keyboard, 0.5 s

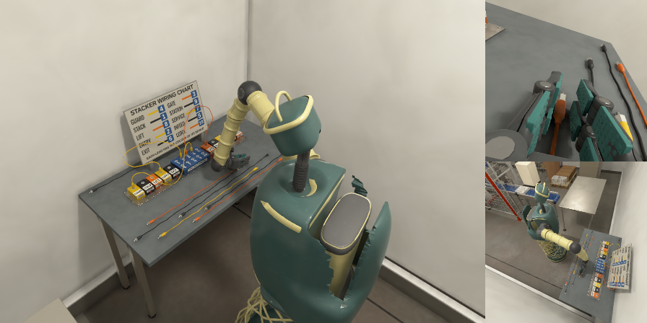R 32 1330 1661, 66 36 66, 71 -1 -70, 22. Base. Camera 2212, 1 63 78, 100 -1 0

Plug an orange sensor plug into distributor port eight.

> f3 x21
